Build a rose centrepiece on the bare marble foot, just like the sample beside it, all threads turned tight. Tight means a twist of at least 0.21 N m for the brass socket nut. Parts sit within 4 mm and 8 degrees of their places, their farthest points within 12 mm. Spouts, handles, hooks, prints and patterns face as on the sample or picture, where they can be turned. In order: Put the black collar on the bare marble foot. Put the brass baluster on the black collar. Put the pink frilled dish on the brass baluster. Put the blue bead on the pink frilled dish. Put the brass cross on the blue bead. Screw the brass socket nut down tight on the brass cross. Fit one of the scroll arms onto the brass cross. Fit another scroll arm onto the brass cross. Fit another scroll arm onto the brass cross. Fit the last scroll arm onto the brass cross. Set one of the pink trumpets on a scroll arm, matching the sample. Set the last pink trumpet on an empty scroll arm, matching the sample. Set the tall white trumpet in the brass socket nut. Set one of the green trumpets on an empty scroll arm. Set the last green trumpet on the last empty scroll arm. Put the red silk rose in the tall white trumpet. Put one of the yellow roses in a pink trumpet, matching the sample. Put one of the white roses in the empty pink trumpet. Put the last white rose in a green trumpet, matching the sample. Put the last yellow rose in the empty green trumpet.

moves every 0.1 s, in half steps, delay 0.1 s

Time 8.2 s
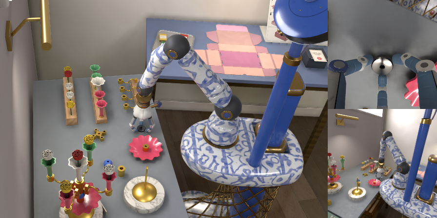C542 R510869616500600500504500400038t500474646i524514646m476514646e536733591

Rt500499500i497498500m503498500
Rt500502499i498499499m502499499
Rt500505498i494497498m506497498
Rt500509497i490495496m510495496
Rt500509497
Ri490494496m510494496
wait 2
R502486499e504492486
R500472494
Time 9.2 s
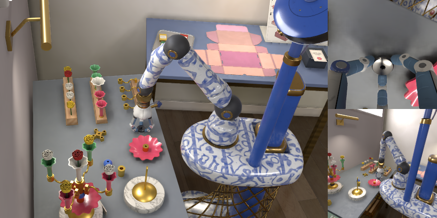C542 R511867616500600500504500400035t500475646i523513646m478513646e536732590

R501462483
R502454469
R504448449
R503446432
R505446420
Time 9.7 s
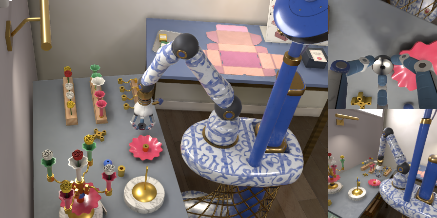C542 R511854603500600500504500400035t500475646i523513646m478513646e546723579

R505448414
R504450412
R504454412
R506454411e554478462
R506454411
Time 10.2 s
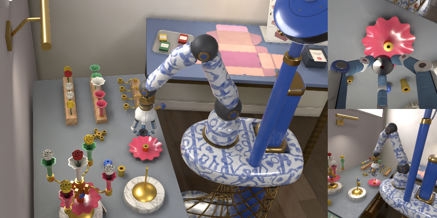C542 R513841581500600500504500400035t500475646i523513646m478513646e561715567

R504454410
R504454410
R504454410
R504454412
R506454411
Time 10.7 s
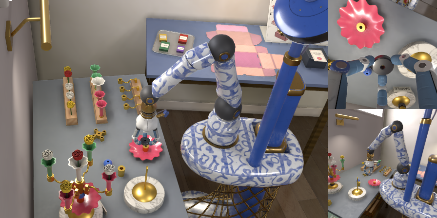C542 R514829556500600500504500400035t500475646i523513646m478513646e574711564

R506454411
R504456410
R504458410
R504462412
R505470417
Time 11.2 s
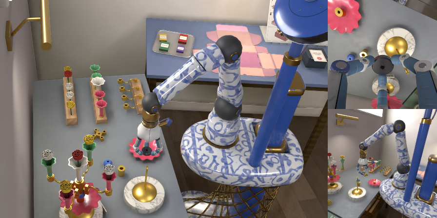C542 R516817532500600500504500400035t500475646i523513646m478513646e578711561

R504486431
R503502448
R502514469e496508474
R501520489
R502514499
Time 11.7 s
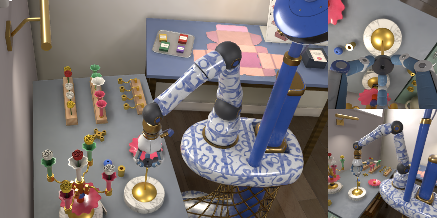C542 R517818519501600500504500400035t500475646i523513646m478513646e576713554

hold
R498500501
hold
R500500500
R500508503
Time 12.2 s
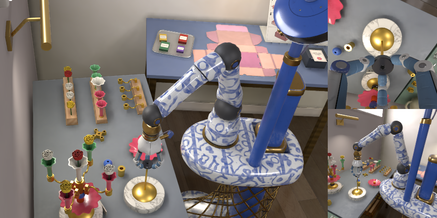C542 R516819519501600500504500400035t500475646i523513646m478513646e576713554

R500516503
R498516501
R500512500500500503500
R500508500
R500502500500500500500
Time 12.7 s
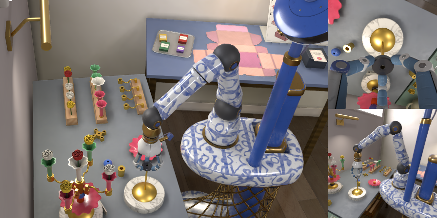C542 R516822520500600500504500400035t500475646i523513646m478513646e575713553

hold
hold
R500508500501500504500t500506498i491496496m509495496
R502516499505500509500t500504498i492497497m507496497
R504522499510500515500t500503499i494497498m506497498
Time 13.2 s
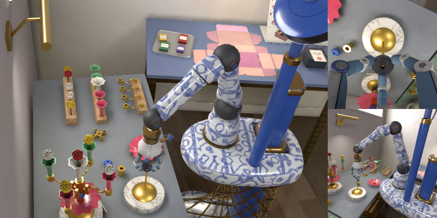C542 R516825520495600503504503400035t500475646i523513646m478513646e575714552

R504526499513500521500i495498498m505498498
R504532499514500525500i495498499m504498499
R506538498515500530500t500503500i496498499
R506542498516500531500t500502499i496499499
R505546496516500531500i498499500m505499498
